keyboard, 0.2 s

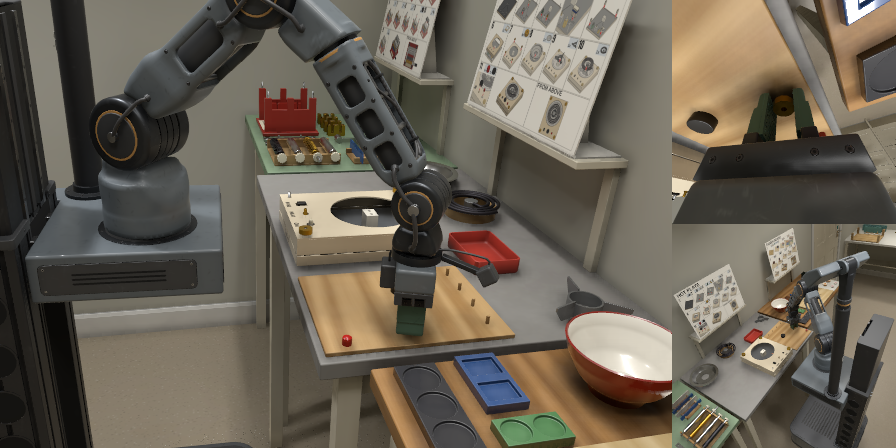R 130 474 754, 1 100 -1, -12 -1 -99, 24. Base. Camera 501, 2 40 92, 100 -5 0

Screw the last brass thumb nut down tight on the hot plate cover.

> a1 r23 w2 x24
